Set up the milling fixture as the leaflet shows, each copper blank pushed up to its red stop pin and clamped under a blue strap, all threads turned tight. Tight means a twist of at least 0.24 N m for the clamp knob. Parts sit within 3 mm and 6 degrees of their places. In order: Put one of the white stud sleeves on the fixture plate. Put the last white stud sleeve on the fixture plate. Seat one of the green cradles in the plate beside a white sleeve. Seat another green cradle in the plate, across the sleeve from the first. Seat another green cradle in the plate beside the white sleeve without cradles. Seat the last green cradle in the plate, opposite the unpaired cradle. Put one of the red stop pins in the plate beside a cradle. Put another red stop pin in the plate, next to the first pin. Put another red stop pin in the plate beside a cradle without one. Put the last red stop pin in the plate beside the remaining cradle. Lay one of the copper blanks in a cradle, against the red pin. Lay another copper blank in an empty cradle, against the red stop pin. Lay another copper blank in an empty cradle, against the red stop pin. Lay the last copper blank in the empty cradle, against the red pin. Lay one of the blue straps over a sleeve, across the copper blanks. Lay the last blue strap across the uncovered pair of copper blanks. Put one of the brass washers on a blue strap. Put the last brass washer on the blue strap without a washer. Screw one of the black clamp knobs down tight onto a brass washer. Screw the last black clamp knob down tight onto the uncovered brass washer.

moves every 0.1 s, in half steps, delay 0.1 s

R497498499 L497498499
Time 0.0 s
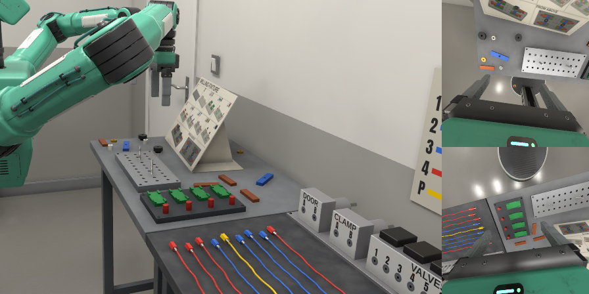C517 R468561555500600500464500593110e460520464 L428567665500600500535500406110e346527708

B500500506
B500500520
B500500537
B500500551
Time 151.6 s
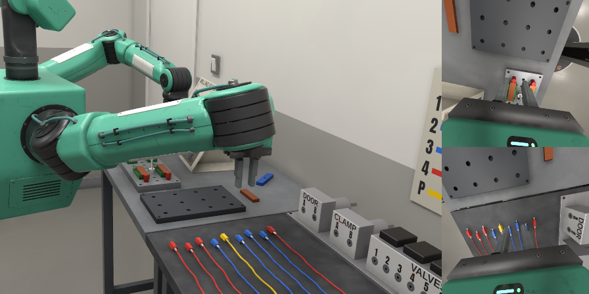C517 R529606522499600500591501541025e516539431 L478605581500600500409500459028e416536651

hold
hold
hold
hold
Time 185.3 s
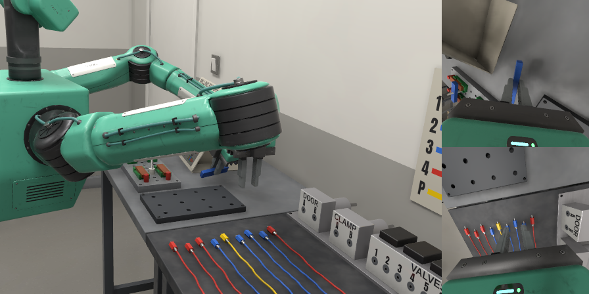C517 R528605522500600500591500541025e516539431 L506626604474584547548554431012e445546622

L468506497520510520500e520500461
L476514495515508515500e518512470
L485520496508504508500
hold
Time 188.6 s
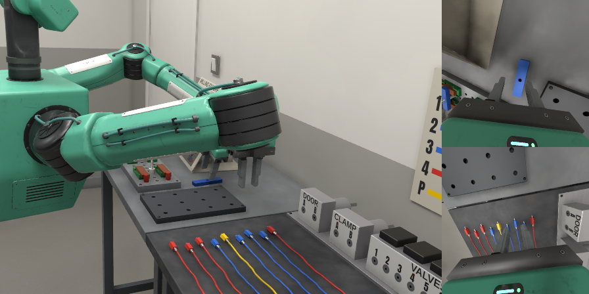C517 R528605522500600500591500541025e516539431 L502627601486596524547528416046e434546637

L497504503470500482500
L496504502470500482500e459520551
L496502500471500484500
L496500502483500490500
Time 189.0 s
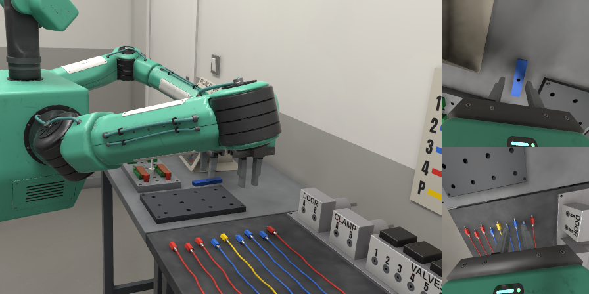C517 R528605522500600500591500541025e516539431 L501628602499600503549503413046e425550648

hold
hold
hold
hold
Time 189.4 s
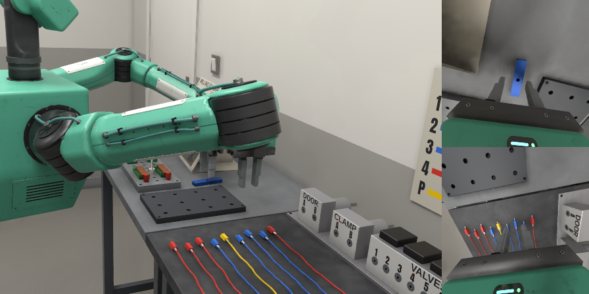C517 R528605522500600500591500541025e516539431 L501628602500600500549500413046e424550650

L499512494500498500500
L503524488
L502528490
L501526497
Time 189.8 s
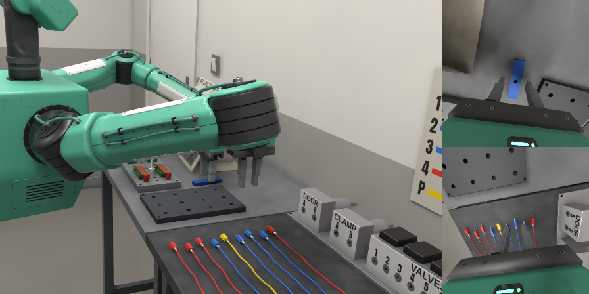C517 R528605522500600500591500541025e516539431 L502631600500600500550500413046e425552649

L498516501
hold
hold
L496498500500500500466
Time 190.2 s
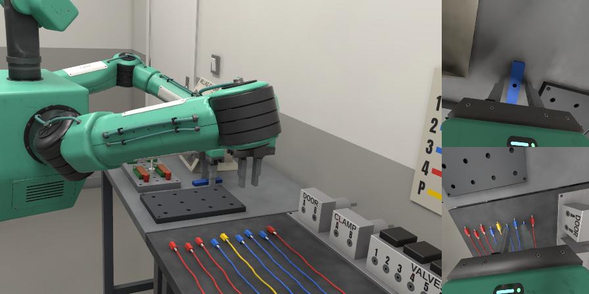C517 R528605522500600500591500541025e516539431 L502634600500600500550500413046e426554649

hold
hold
hold
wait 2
L498470501
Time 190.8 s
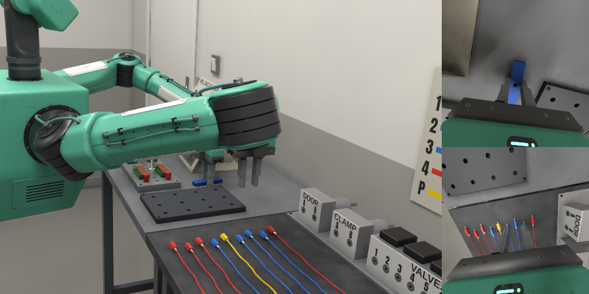C517 R528605522500600500591500541025e516539431 L502634600500600500550500413023e426554649

L498442501500502500500e493470499
L494420501500504500500e490458498
L485412500500504500500e483454501
L463414501500504500500
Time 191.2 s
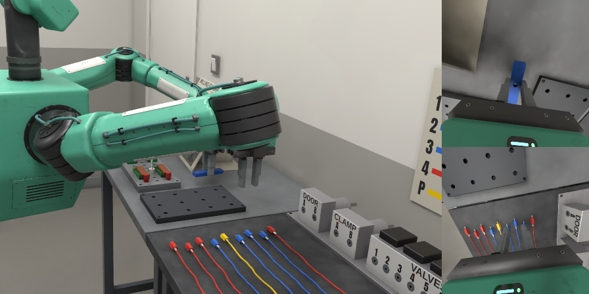C517 R528605522500600500591500541025e516539431 L502622600500600500548500412023e423546649

L436428499500504500500
L414456503498504501500
L400480502498506501500
L394494503e434488538
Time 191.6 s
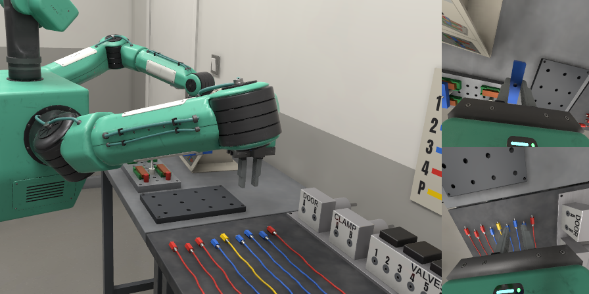C517 R528605522500600500591500541025e516539431 L487609600501600500545500411023e410539656

L395498500501504502500e435490535
L400500500499506503500e437496532
L409504501
L431514502
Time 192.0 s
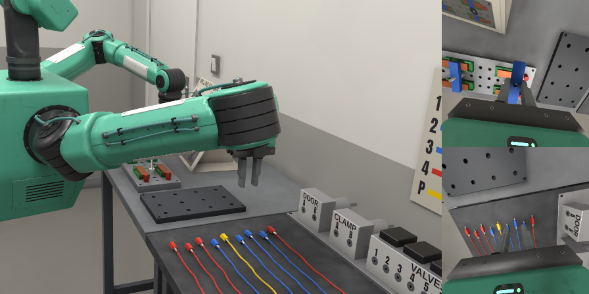C517 R528605522500600500591500541025e516539431 L465609601500600500541500409023e396538663

L454524500500502500500
L476526500
L491522500
L497514499
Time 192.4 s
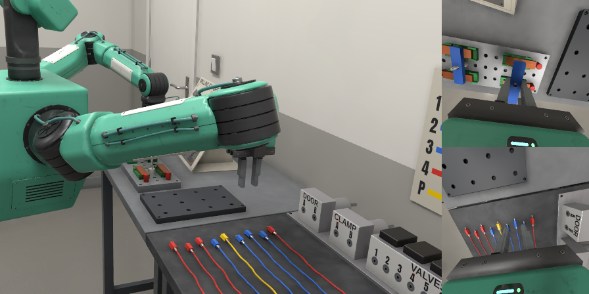C517 R528605522500600500591500541025e516539431 L457613601500600500541500409023e393540665

hold
hold
hold
L498500501
L498504501500498500500
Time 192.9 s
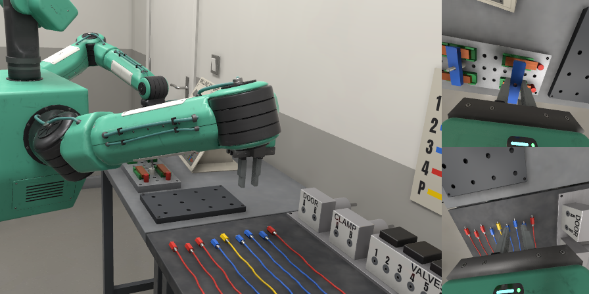C517 R528605522500600500591500541025e516539431 L457615601500600500541500409023e393541665

L498508501
L497510499
L497510499
L497508499
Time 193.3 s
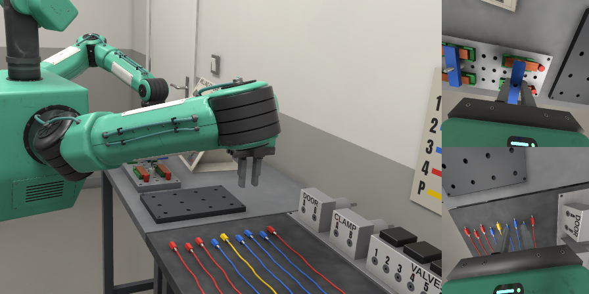C517 R528605522500600500591500541025e516539431 L457617601500600500541500409023e394542666

L498508501
L498508501
L497510499
L497510499
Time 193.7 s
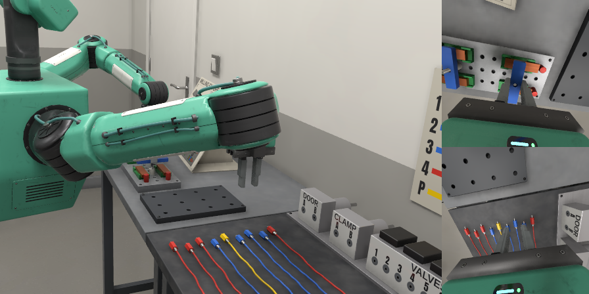C517 R528605522500600500591500541025e516539431 L458619601500600500541500409023e394543666

L498508501
L498508501e504500498
L496508500
L496508500
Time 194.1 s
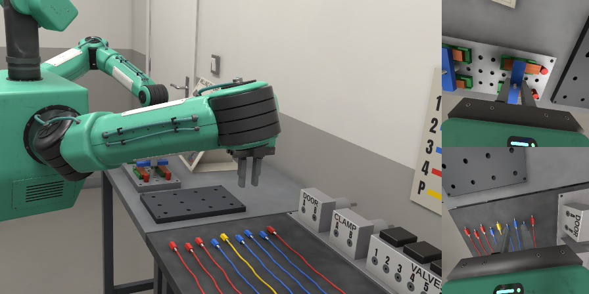C517 R528605522500600500591500541025e516539431 L457622601500600500541500409023e395543666

L498510501
L498510501
L497506499
hold
